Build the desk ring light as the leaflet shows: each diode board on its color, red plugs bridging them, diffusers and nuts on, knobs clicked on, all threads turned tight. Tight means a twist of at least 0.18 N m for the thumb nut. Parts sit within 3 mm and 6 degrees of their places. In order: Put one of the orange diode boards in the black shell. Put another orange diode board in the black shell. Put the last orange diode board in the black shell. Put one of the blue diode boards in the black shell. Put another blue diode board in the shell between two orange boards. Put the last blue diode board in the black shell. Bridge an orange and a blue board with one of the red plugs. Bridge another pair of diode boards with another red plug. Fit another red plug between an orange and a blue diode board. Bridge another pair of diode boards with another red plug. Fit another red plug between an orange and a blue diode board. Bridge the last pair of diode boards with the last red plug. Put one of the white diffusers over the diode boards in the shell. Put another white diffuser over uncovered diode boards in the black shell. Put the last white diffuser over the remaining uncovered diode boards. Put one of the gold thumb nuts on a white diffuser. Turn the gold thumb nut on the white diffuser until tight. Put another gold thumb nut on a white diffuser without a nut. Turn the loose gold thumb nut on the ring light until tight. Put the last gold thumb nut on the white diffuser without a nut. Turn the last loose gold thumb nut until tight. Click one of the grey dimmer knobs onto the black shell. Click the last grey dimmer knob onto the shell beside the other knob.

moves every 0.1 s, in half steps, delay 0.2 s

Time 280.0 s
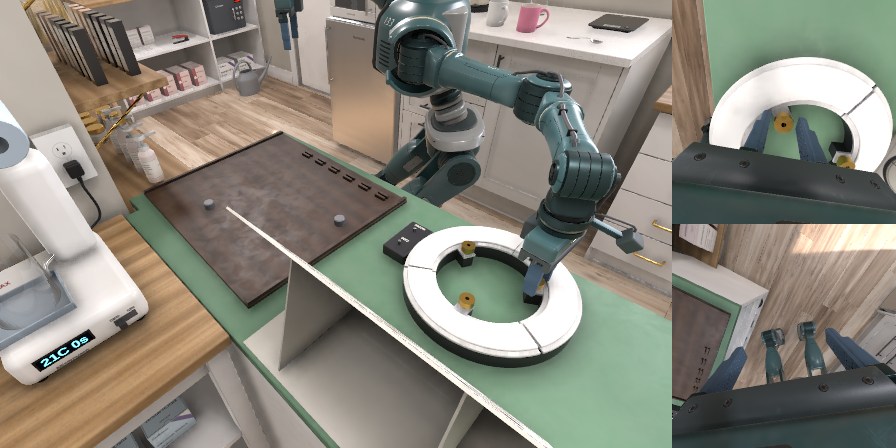C541 R463580564500600500512500599110e498537630 L578626357500600500438500422036e596577430

L500500500501380502500
L500500500501382502500
L500500500498382501500
L500500500498388501464
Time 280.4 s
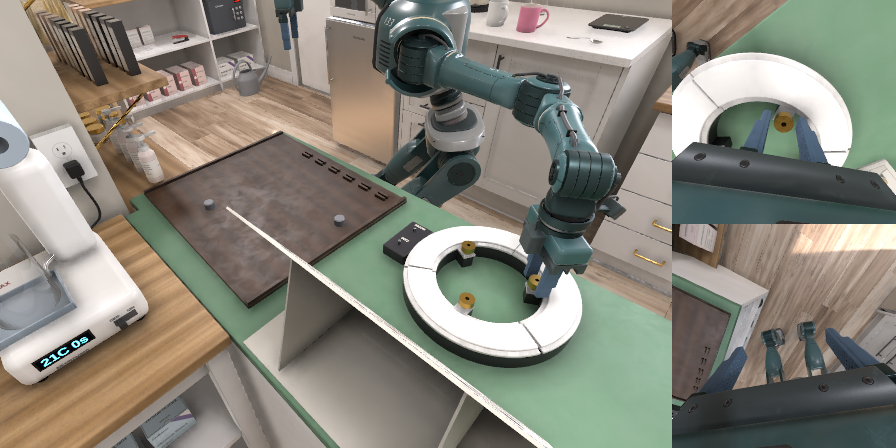C541 R463580564500600500512500599110e498537630 L578626357500600501520501402036e595579429

L500500500500428500500
hold
L500500500500496500500
hold
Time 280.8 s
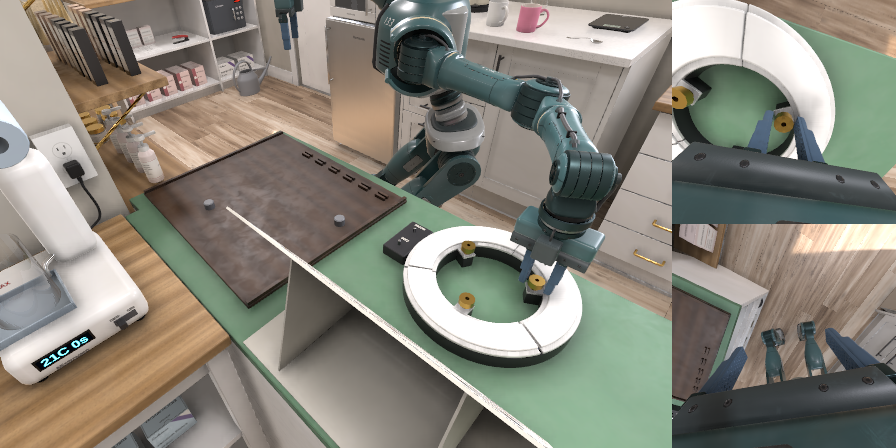C541 R463580564500600500512500599110e498537630 L578626357500600500575500433025e595580429

hold
L500500500500508500500
L500500500500550500500
L500500500500594500500
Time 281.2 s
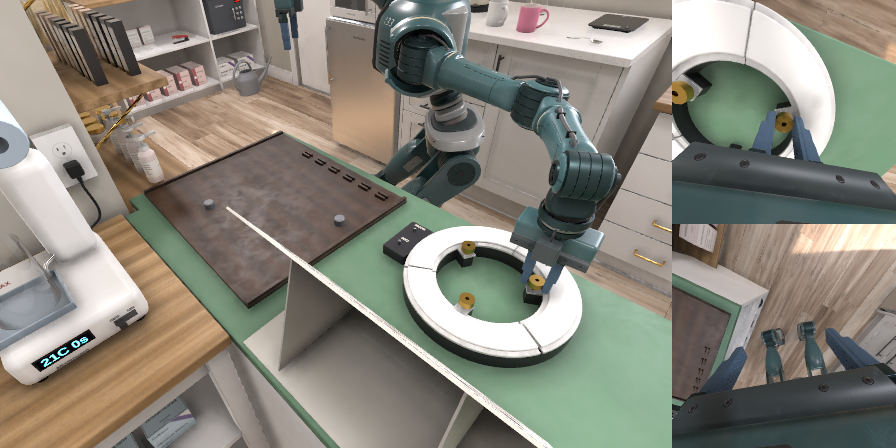C541 R463580564500600500512500599110e498537630 L578626357500600500574500432024e595580429

L500500500500614500500
L500500500501618497500
L500500500501620497500
L500500500499620498500
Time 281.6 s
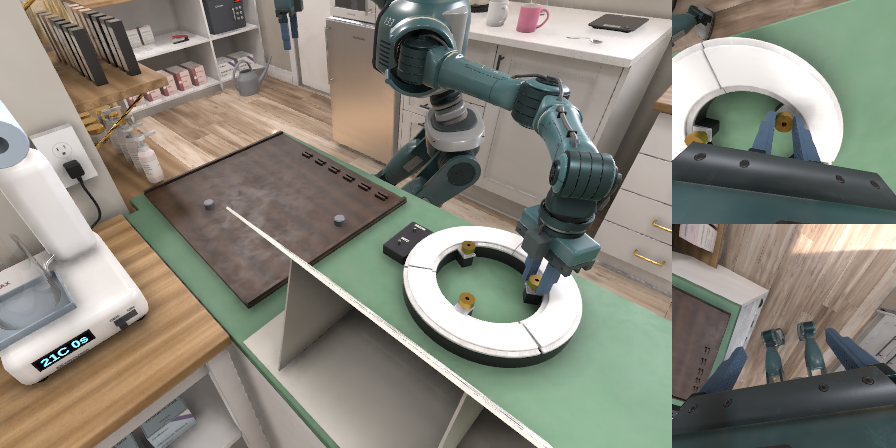C541 R463580564500600500512500599110e498537630 L578626357500600500507500400024e595579430

L500500500500620500500
L500500500499618498500
L500500500499620498500
L500500500501622497500
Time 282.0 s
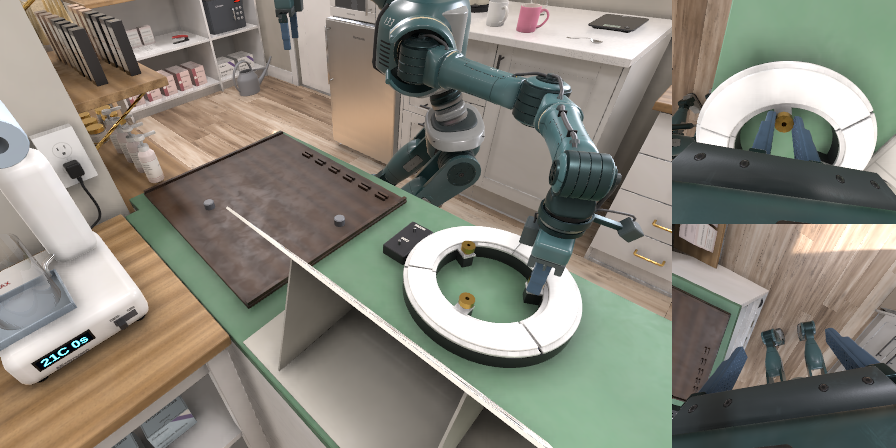C541 R463580564500600500512500599110e498537630 L578626357500600500429500430024e596578430

L500500500501620497500
L500500500501618497500
L500500500501620497500
L499500498501620497500
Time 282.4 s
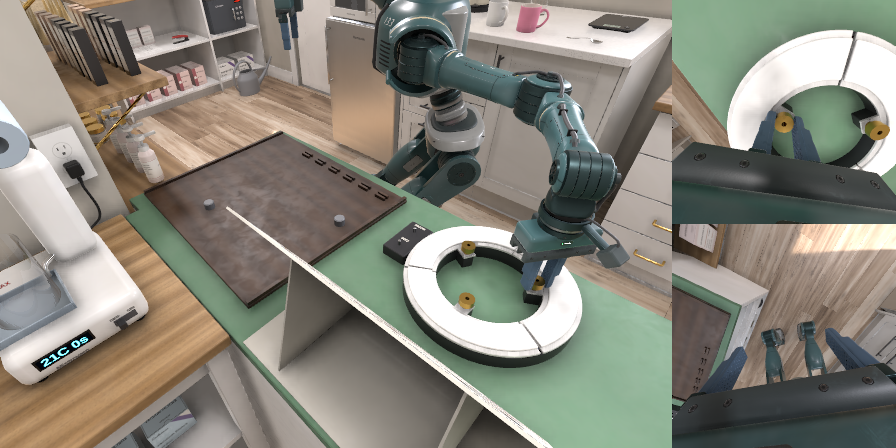C541 R463580564500600500512500599110e498537630 L578626357500600500400500510024e596577430

L499500498501620497500
L499500498499620498500
L500500500499620498500
L500500500499620498500
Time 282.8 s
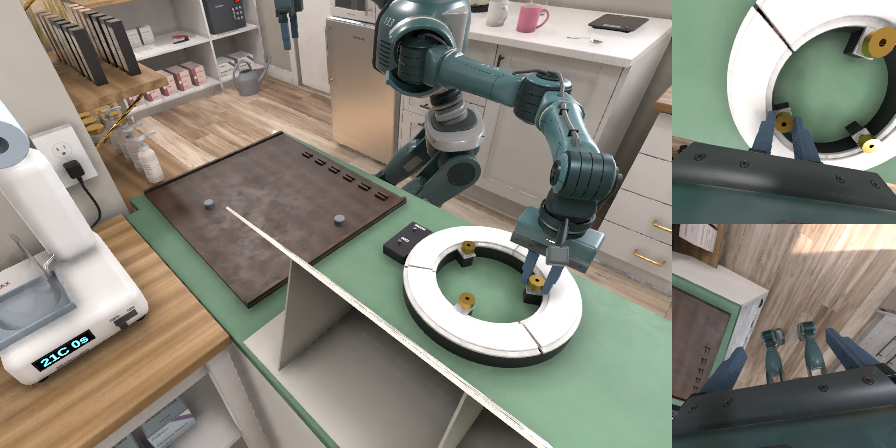C541 R463580564500600500512500599110e498537630 L578626357499600500444499583024e596577430

L500500500499620498500
L500500500499620498500
L500500500499620498500
L498500501499620498500
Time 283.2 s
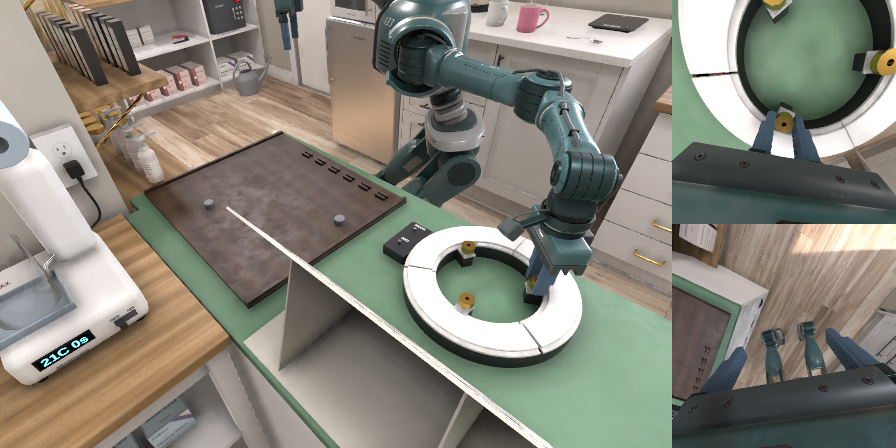C541 R463580564500600500512500599110e498537630 L578626357500600501538500593024e596576430

L498500501499620498500
L498500501500610500500
L500500500500570500500
hold
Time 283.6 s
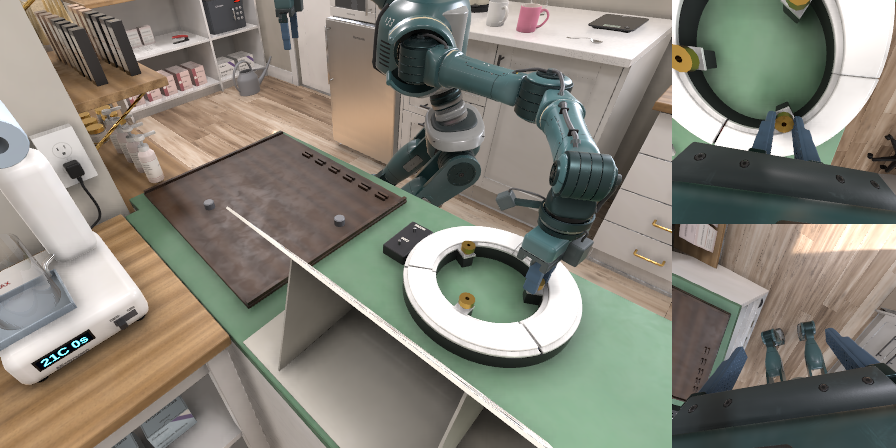C541 R463580564500600500512500599110e498537630 L578626357500600500591500542024e596576430

L500500500500504500500
hold
L498500501500500500512
hold
hold
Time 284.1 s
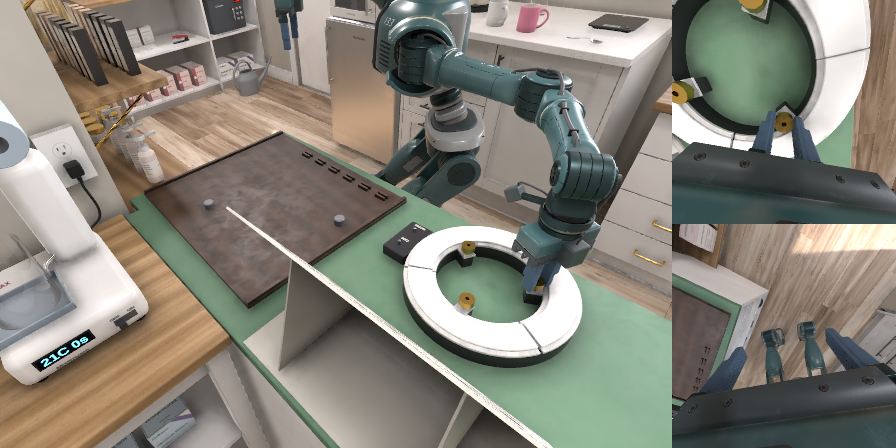C541 R463580564500600500512500599110e498537630 L578626357500600500595500532024e596576430

hold
L502500499500492500500
L502500499500452500500
L500500500500408500500
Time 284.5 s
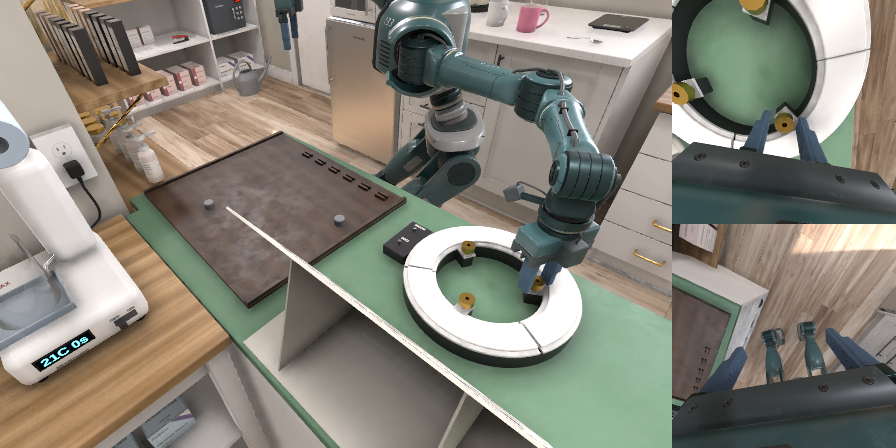C541 R463580564500600500512500599110e498537630 L577626357500600500595500532036e596576430

L500500500500386500500
L500500500498380501500e503494501
L500500500499378503500
L500500500501380502500
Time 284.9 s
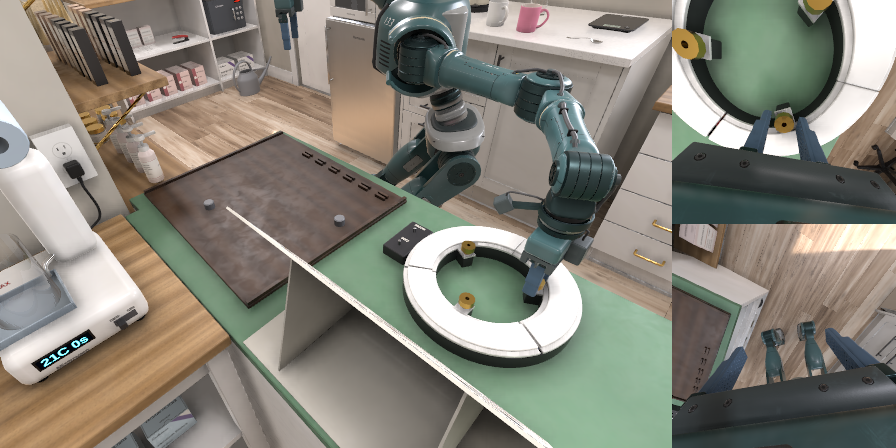C541 R463580564500600500512500599110e498537630 L578626357500600500556500583036e596576430

L500500500501382502500
L500500500500380500500
L500500500500380500500
L500500500498382501500
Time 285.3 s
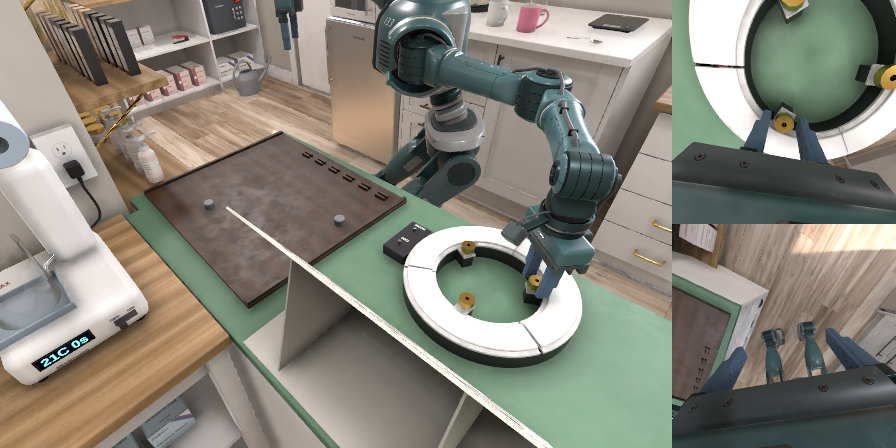C541 R463580564500600500512500599110e498537630 L578627357500600500472500596036e596576430

L500500500499382503500
L500500500501380502500
L500500500501380502500
L500500500500380500500
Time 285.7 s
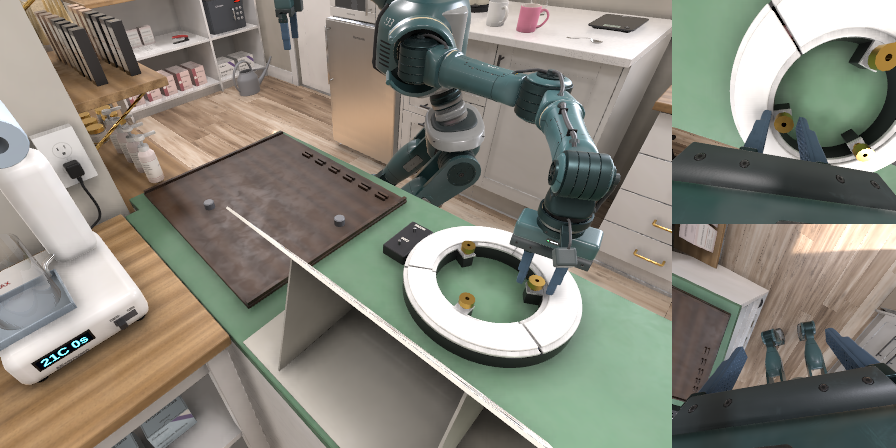C541 R463580564500600500512500599110e498537630 L578626357500600500408500540036e596577430

L500500500498382501500
L497500499498380501500
L500500500499382503500
L500500500501380502500
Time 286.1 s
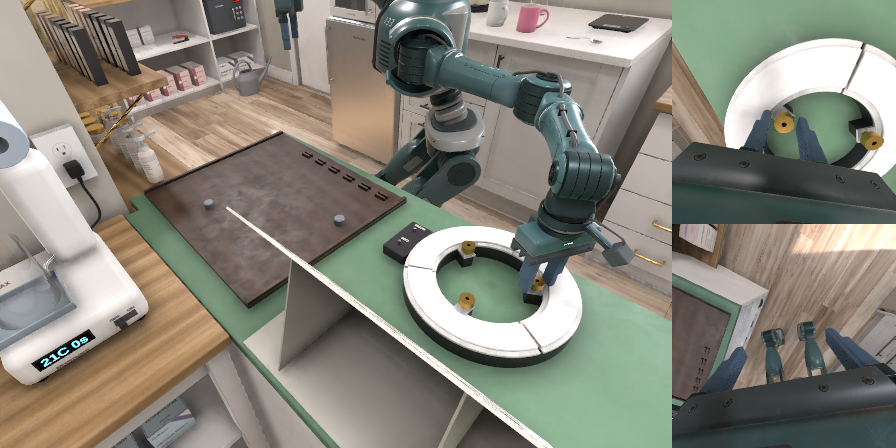C541 R463580564500600500512500599110e498537630 L577627357500600500410500456036e596578430

L501500502501380502500
L500500500500380500500
L500500500498380501500
L500500500498382501500e501500497
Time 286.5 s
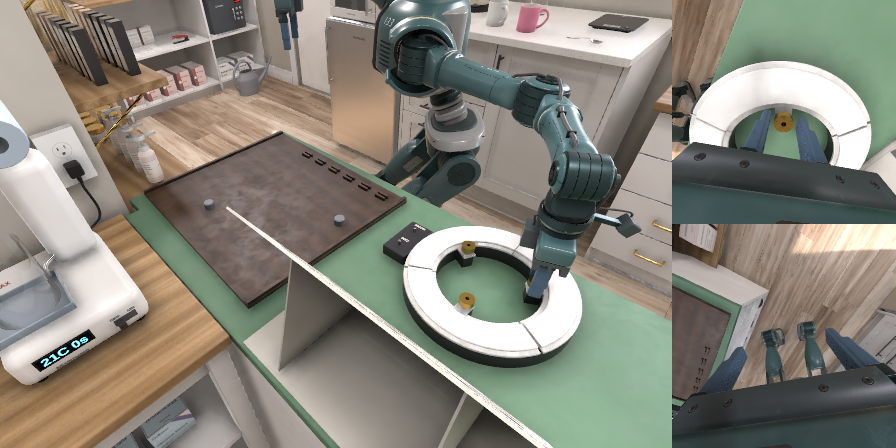C541 R463580564500600500512500599110e498537630 L578627357500600500476500403036e595579429

L500500500501382502500
L500500500501388502464
L500500500498426501500
hold
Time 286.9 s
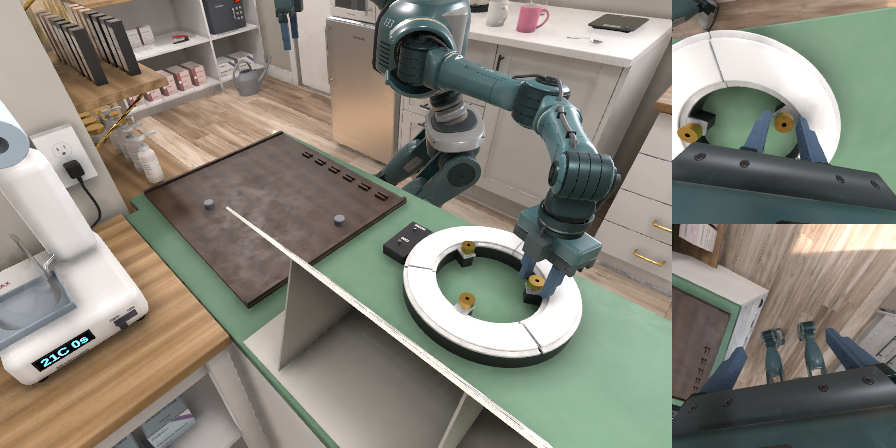C541 R463580564500600500512500599110e498538630 L578627357500600501559501419036e595579429

L500500500500496500500
L500500500500508500500
L500500500500546500500
L500500500502588499500
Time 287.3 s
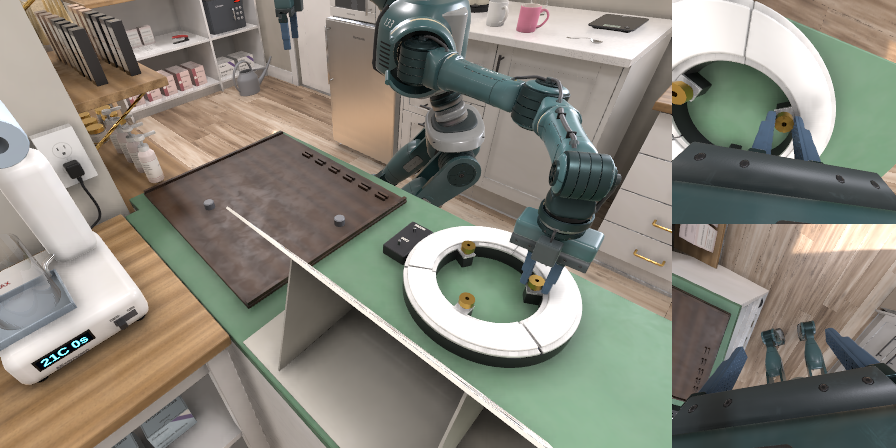C541 R463580564500600500512500599110e498538630 L578627357500600500575500433024e595580430

L500500500501610497500
L500500500499614498500
L500500500499614498500
L500500500499614498500
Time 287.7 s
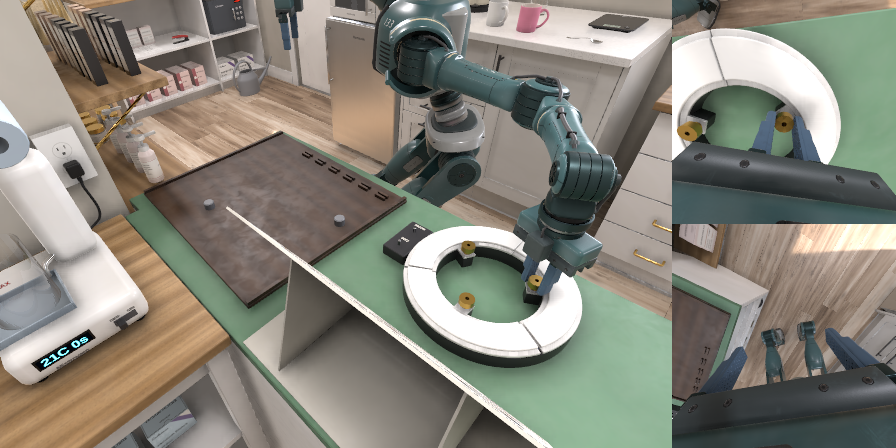C541 R463580564500600500512500599110e498538630 L578627357500600500511500401024e595579429

L500500500499614498500
L500500500499614498500
L500500500499614498500
L500500500501614497500
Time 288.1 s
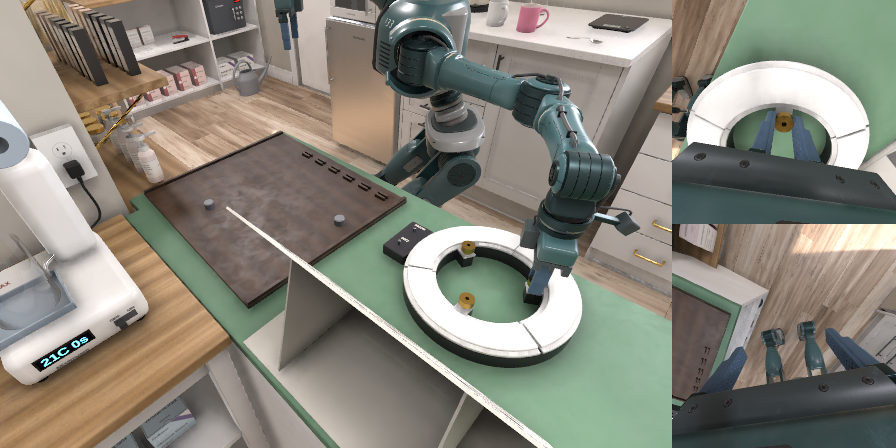C541 R463580564500600500512500599110e498538630 L578627357500600500442500418024e596578430

L500500500501614497500
L499500498501614497500
L499500498501614497500
L499500498499614498500
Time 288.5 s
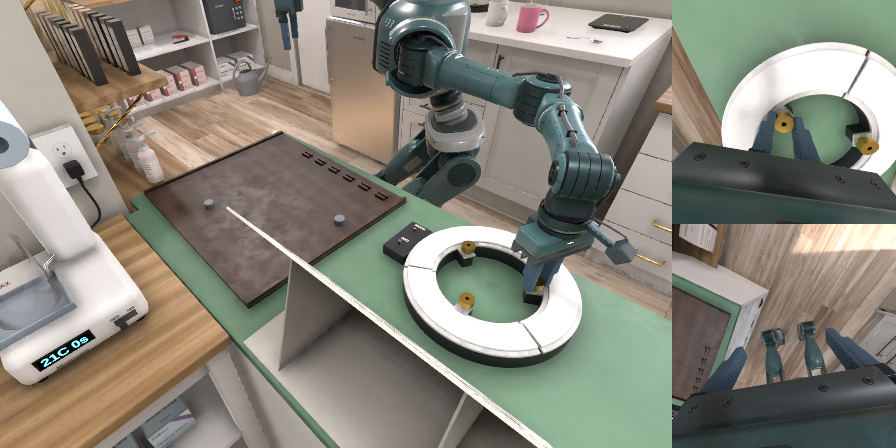C541 R463580564500600500512500599110e498538630 L578627357500600500401500488024e596578430

L499500498499614498500
L499500498499616498500
L499500498499614498500
L499500498499614498500e500490500
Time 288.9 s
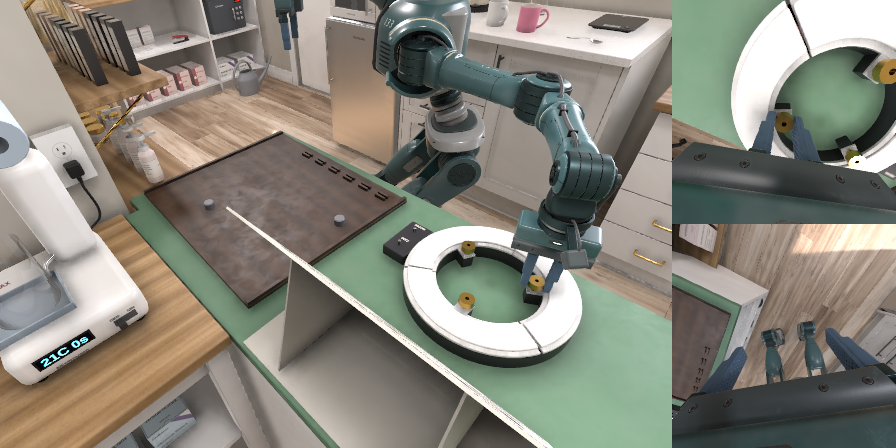C541 R463580564500600500512500599110e498538630 L578627357499600500424499565024e596577430

L499500498499614498500
L499500498499610498500
L500500500499592498500
L500500500499574498500
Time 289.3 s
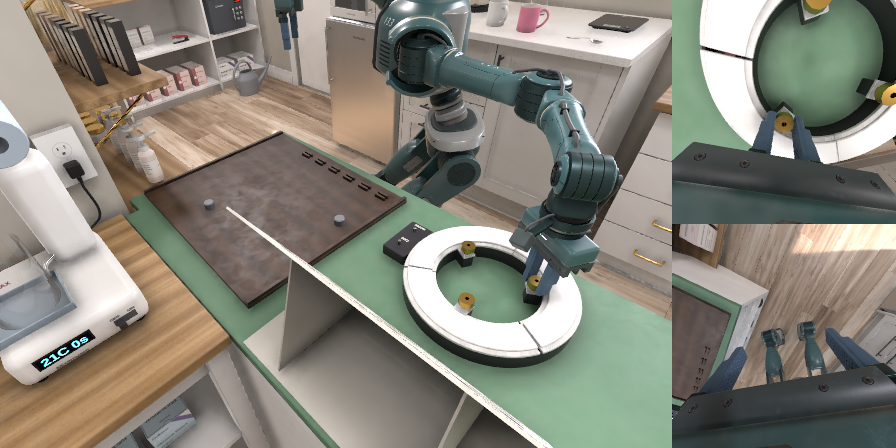C541 R463580564500600500512500599110e498537630 L578627357499600501497499600024e596576430

L500500500499564498500
L500500500499556498500
L498500501499536498500
hold
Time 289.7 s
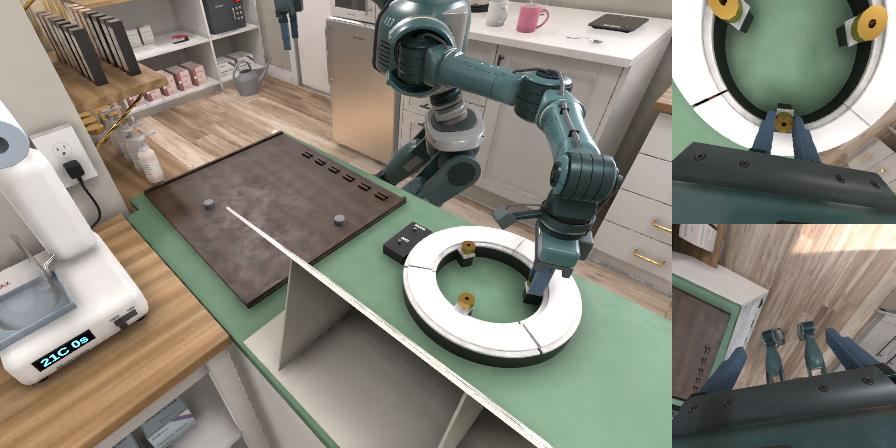C541 R463580564500600500512500599110e498537630 L578627357500600501548500588024e596576430

hold
L500500500501502502512
hold
hold
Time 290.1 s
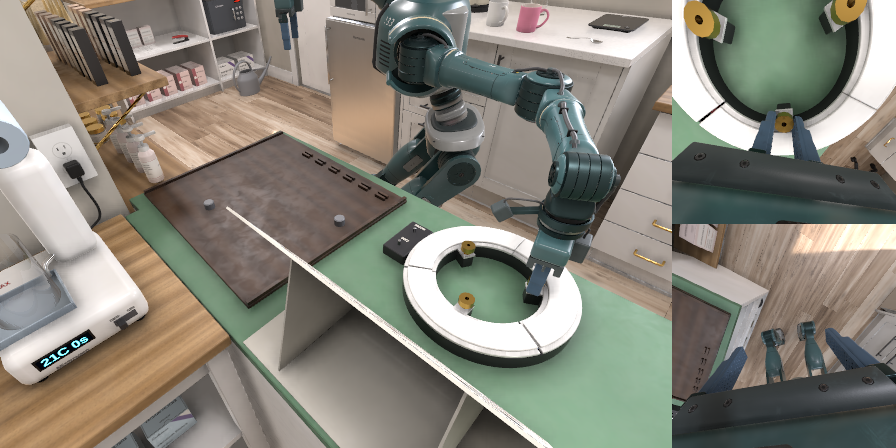C541 R463580564500600500512500599110e498537630 L578627357500600500557500582024e596575430

hold
hold
hold
L500488500
L495474503
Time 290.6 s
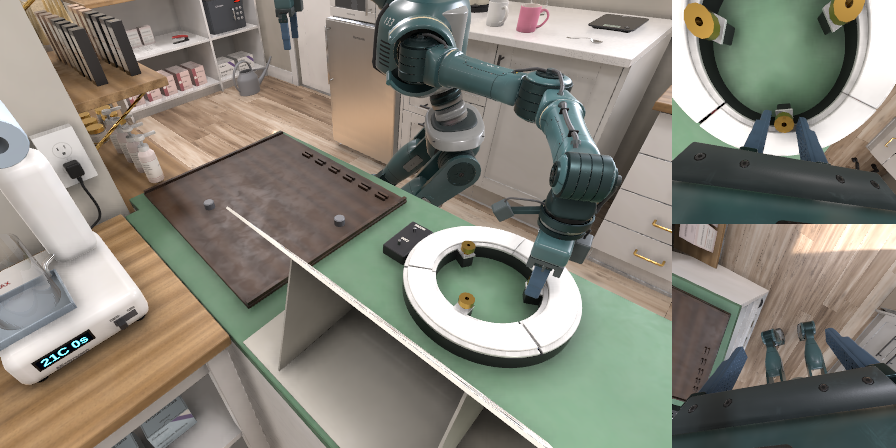C541 R463580564500600500512500599110e498537630 L578627357500600501557500582036e596576429

L472464519499498498500
L444466536498494501500
L418480554500492500500
L400494563501490502500
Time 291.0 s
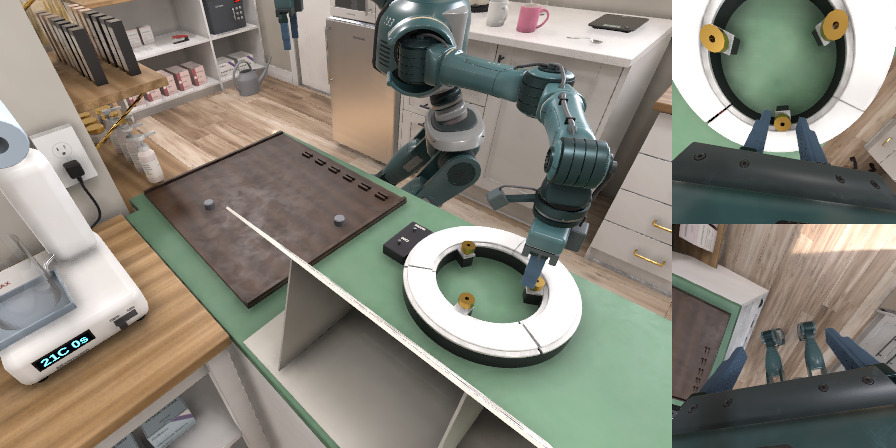C541 R463580564500600500512500599110e498537630 L572620360500600500556500583036e597573431

L394502568501490502500
L392504569501490502500
L395506570503490501500
L392504569503490501500
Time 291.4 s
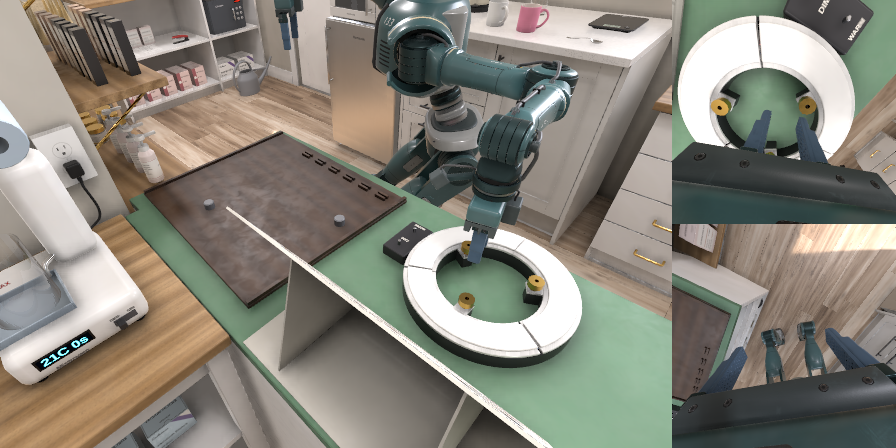C541 R463580564500600500512500599110e498537630 L551620374500600499550501587036e599574432

L392504569501490502500
L394504568501490502500
L396504567501490502500
L394502568502490499500e441504460
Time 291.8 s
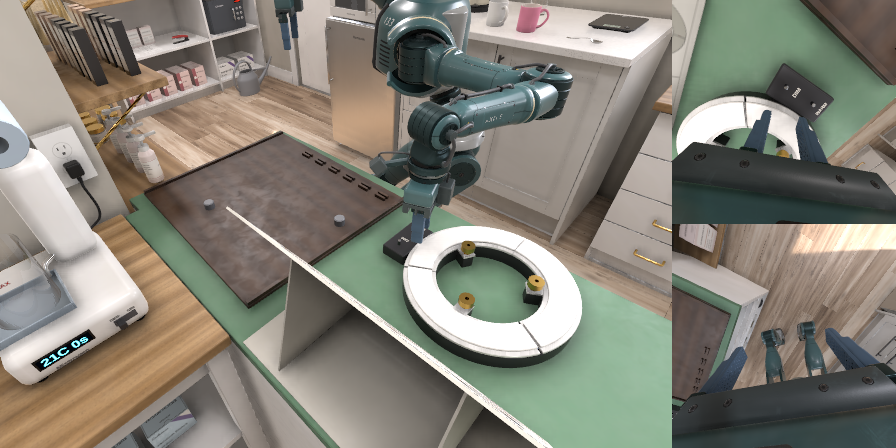C541 R463580564500600500512500599110e498537630 L526621390500600499542501591036e593573427

L397502569502490499500
L400504566501490502500
L408508561501490502500
L420512553501492502500
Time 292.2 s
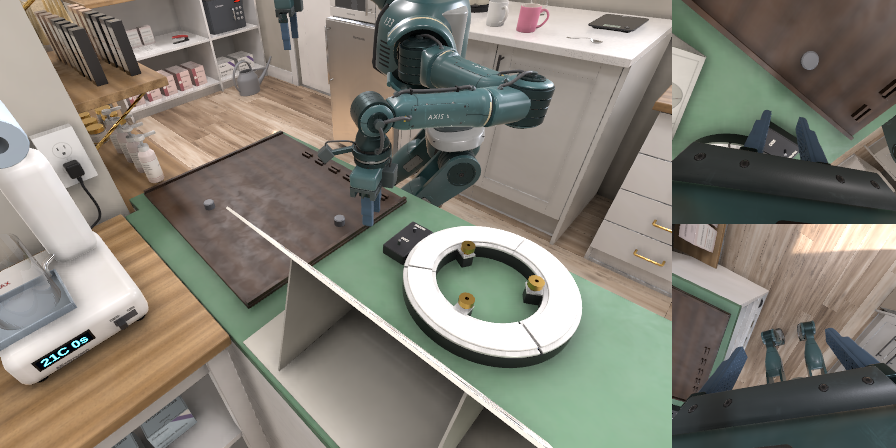C541 R463580564500600500512500599110e498537630 L506621403501600499536500593036e579573419

L444516536500494500500
L469518519
L488512508
L497504502501500502500
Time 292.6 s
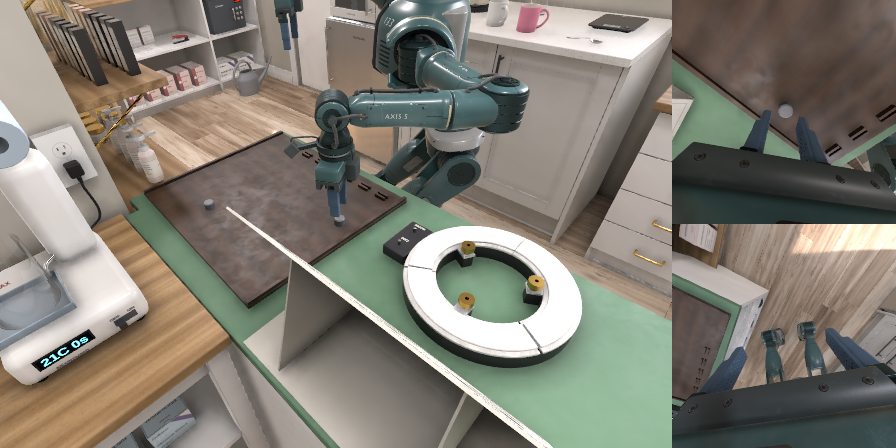C541 R463580564500600500512500599110e498537630 L494624411501600499532501595036e569572415

hold
hold
hold
hold
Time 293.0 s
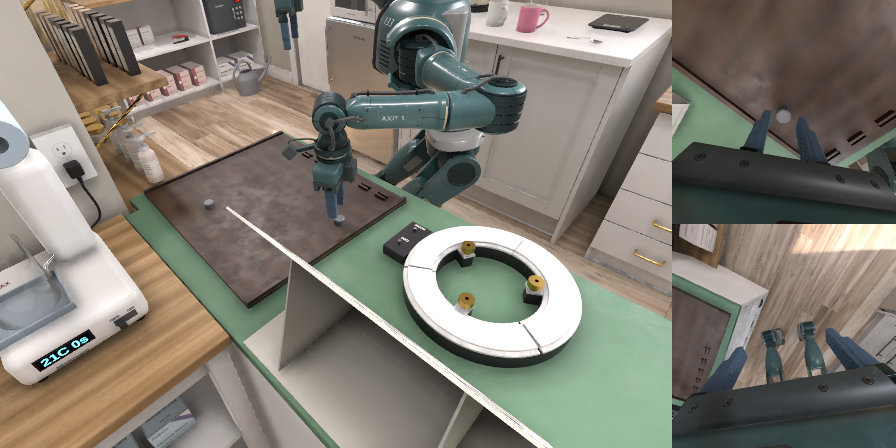C541 R463580564500600500512500599110e498537630 L494625411500600499532500595036e569572415

hold
L503508498
L506516498e506508501
L509524499
L506528498
L504528499
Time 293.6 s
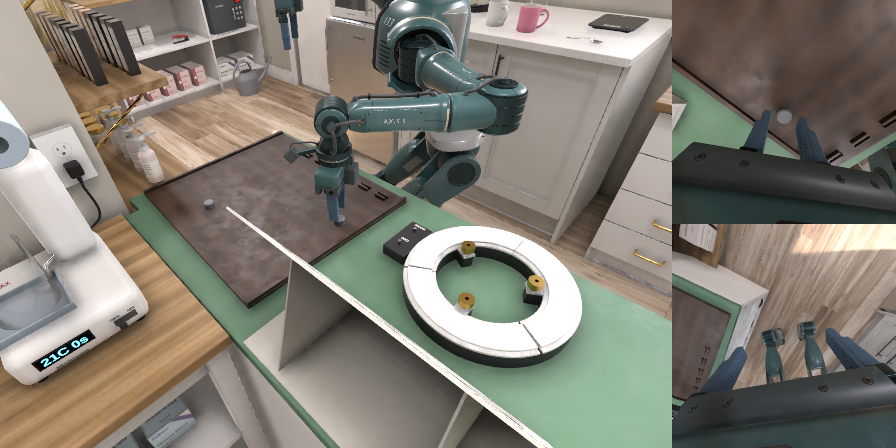C541 R463580564500600500512500599110e498537630 L495628411500600500532500595036e570573416

L502522499
L500512500
L500506500
hold
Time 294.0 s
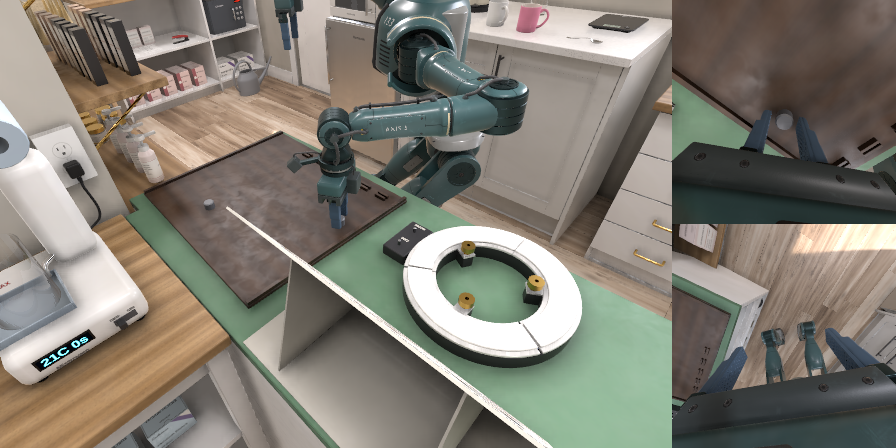C541 R463580564500600500512500599110e498537630 L495632411500600499532500595036e570573416

L500502500
L500500500501500502464
L500500500
hold
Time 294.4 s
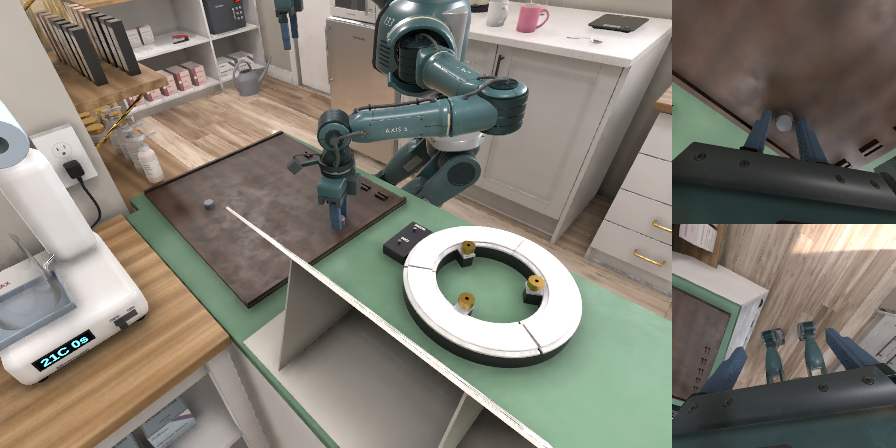C541 R463580564500600500512500599110e498537630 L495633411500600500532500595035e570573416

hold
hold
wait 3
L500486500
L502470499
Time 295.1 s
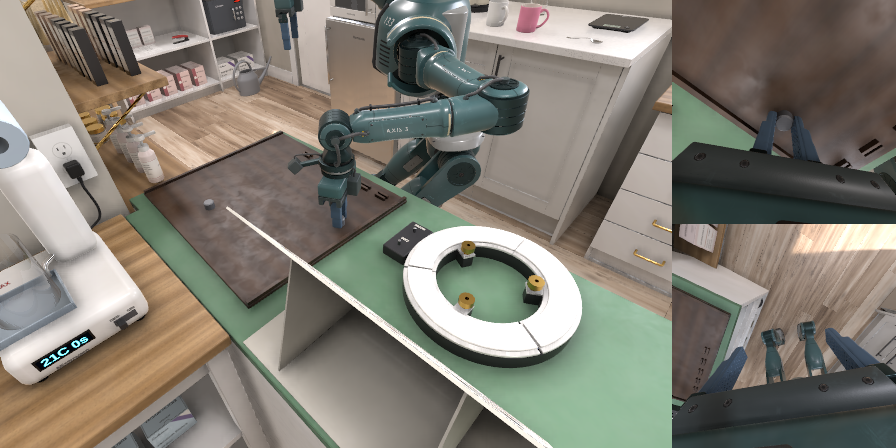C541 R463580564500600500512500599110e498537630 L495633411500600500532500595023e570573416

L512450492500494500500
L522438483499488498500
L532452476499482498500e523502509
L535476473500480500500e527504511
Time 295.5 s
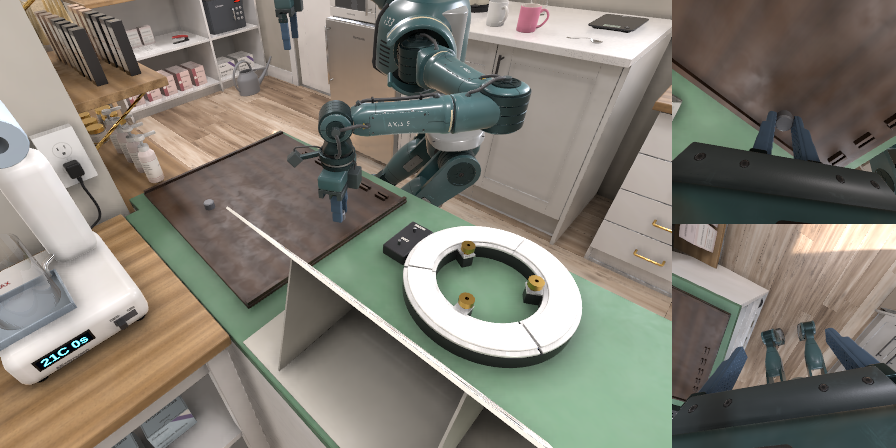C541 R463580564500600500512500599110e498537630 L497625410500600500529500596023e572572417

L529492478502484499500e523504509
L524496481502486499500
L535500473500480500500
L552502462500472500500
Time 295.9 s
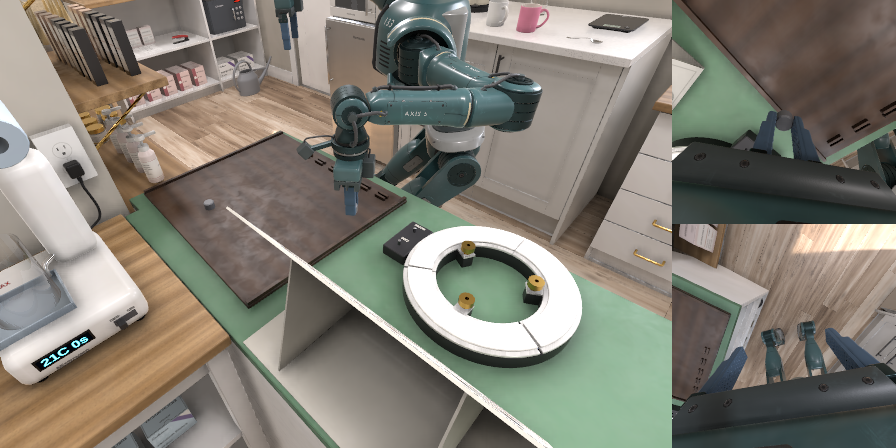C541 R463580564500600500512500599110e498537630 L503620405500600500517500598023e577573418

L560500456500468500500
L554500458499472498500
L538500471499480498500
L524500481500486500500e516506509
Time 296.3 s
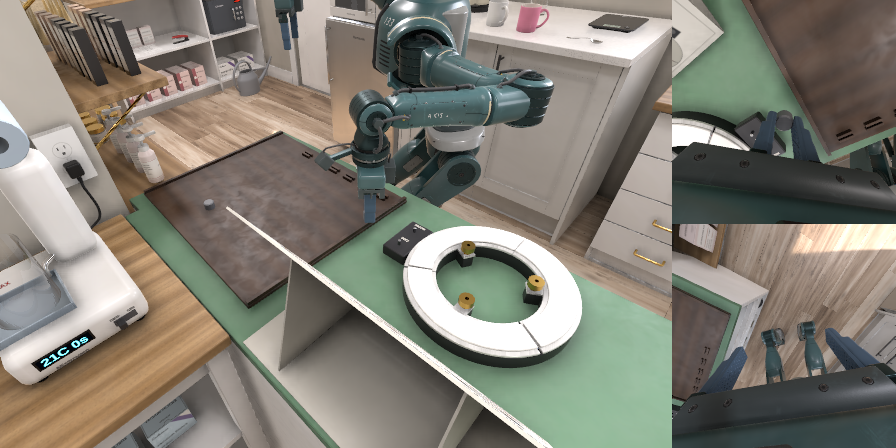C541 R463580564500600500512500599110e498537630 L514620397500600501497499600023e585572422

L527502479500484500500e516510509
L535504473500480500500
L535510476499482498500
L524512481499488498500
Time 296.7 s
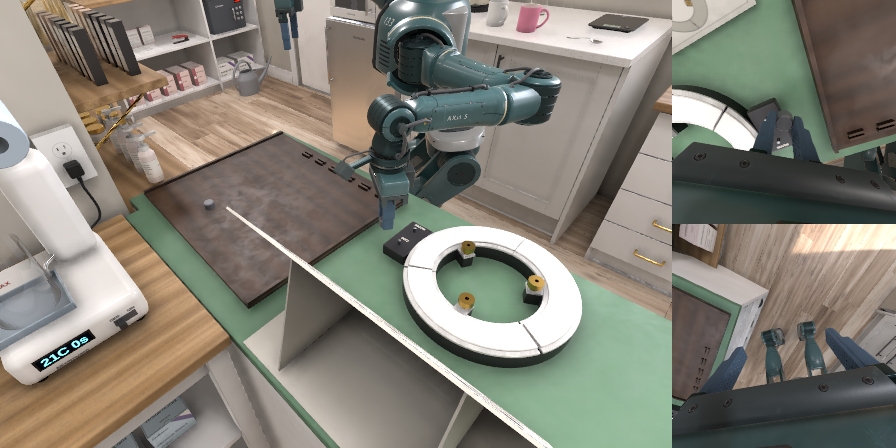C541 R463580564500600500512500599110e498537631 L520620392500600500484500599023e588573424

L510510490500494500500
hold
hold
hold
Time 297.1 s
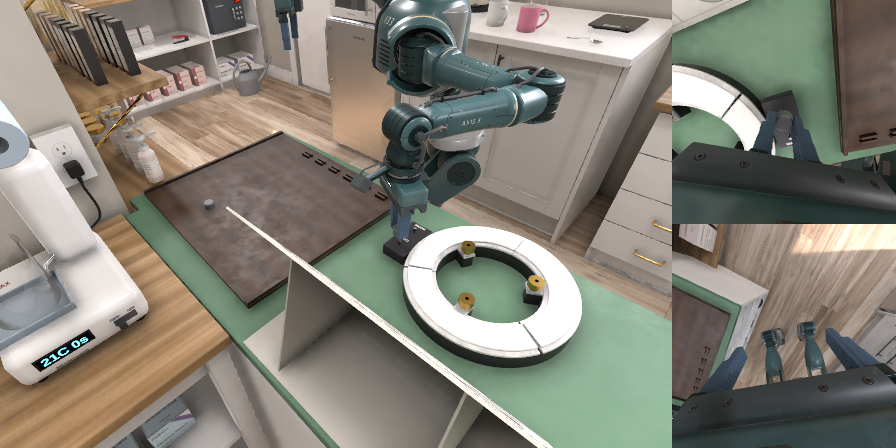C541 R463580564500600500512500599110e498537631 L525622389500600500477500597023e590573425

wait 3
L502502496
L503508493498500501500
L502512496
L501514497
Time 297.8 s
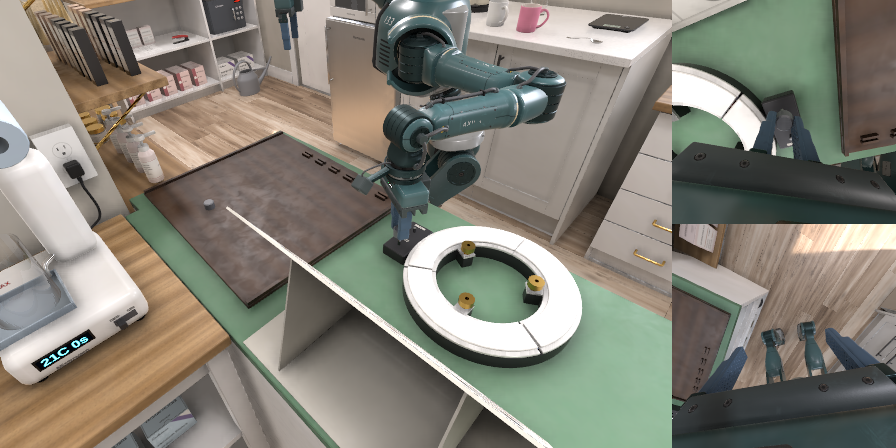C541 R463580564500600500512500599110e498537631 L525623388500600500477500597023e590574425

L500514500
L500516500
L500516500
L500514500
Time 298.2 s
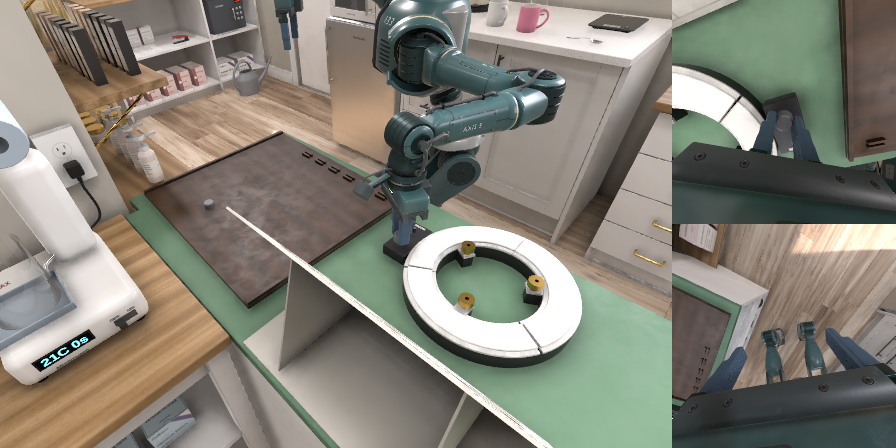C541 R463580564500600500512500599110e498537631 L525626388500600500477500597023e590574426

L500508500
hold
L500502500
hold
hold
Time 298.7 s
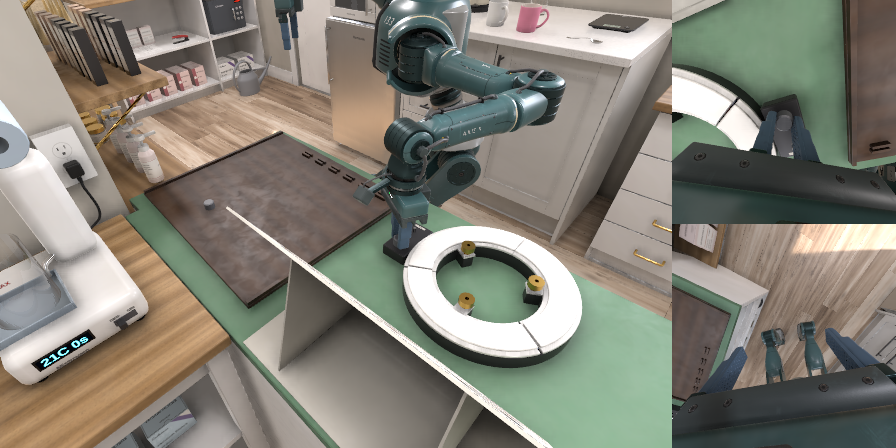C541 R463580564500600500512500599110e498537631 L525628388500600499477501597023e590574426

L500506500
L500508500
L500512500
L500514500
L500516500
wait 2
L500504500
L500496500
hold
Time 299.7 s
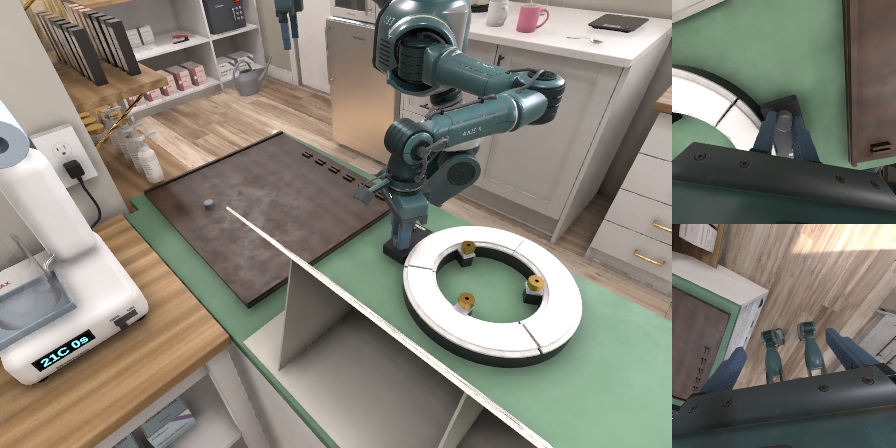C541 R463580564500600500512500599110e498537631 L525628388500600499477501597023e590574426

L500494500
hold
hold
L500500500
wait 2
